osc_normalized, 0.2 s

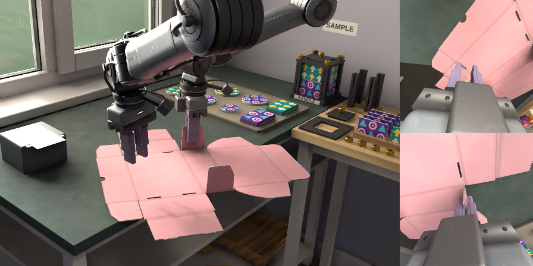R 169 -75 792, 0 0 -100, 83 -55 0, 7. L 114 178 848, 0 -10 -99, 0 -99 10, 26. Base. Camera -605 844 1330, 58 -71 -40, -76 -64 4

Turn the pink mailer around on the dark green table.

[0.041, 0.145, 0.000, -0.002, -0.002, 0.326, 0.91, 0.000, 0.000, 0.000, 0.000, 0.000, 0.000, 0.45, 0.000, 0.000, 0.000]
